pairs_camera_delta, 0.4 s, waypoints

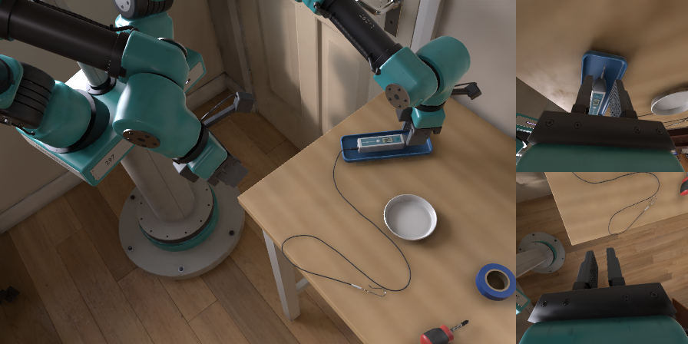R -42 -2 757, 56 41 72, 49 54 -69, 18. L 329 -83 962, 6 55 83, 6 83 -56, 30. Camera 842, -12 -54 -83

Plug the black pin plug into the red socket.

R: position x=+0 y=+0 z=+0 grip=+1 | L: position x=-27 y=-20 z=-32 rotation rx=-6.4 ry=+9.1 rz=-6.1
